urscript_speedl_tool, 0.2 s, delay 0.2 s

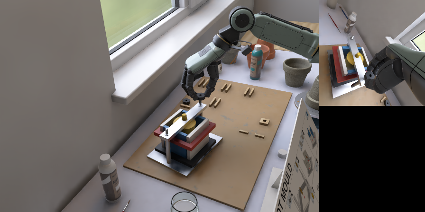R 95 546 895, -1 100 0, -99 -1 -11, 22, tips 19 36 148, 31 76 150, 8 76 149, -14 52 67. Camera 1478, -4 55 84, 100 7 0

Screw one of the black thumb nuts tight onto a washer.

speedl(in_tool([0.000, 0.006, 0.008, -0.06, 0.02, 0.00]), a=5)
rq_move(240)
set_thumb([0.000, 0.000, 0.000])
set_index([0.000, 0.000, 0.000])
set_middle([0.000, 0.000, 0.000])
set_ring([0.000, 0.000, 0.000])
